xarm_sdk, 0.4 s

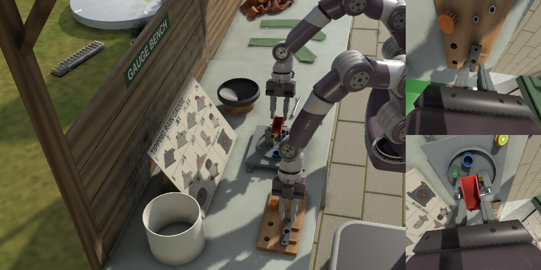R 438 51 158, 0 39 -92, -100 0 0, 33. L 346 423 76, -1 35 -94, -100 0 1, 22. Base. Camera 173 1443 1274, 29 -71 -64, -95 -29 -11
right.set_servo_cartesian([438.4, 51.5, 158.2, 179.9, 22.7, -90.3])
right.set_gripper_position(297)
left.set_servo_cartesian([346.0, 423.4, 75.8, 179.5, 20.3, -90.2])
left.set_gripper_position(202)
base.move(0.0, 0.0, 0.0)

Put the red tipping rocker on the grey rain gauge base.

right.set_servo_cartesian([436.4, 53.1, 122.3, 179.7, 22.7, -90.5])
right.set_gripper_position(207)
left.set_servo_cartesian([346.0, 438.8, 39.8, 180.0, 19.8, -90.0])
left.set_gripper_position(383)
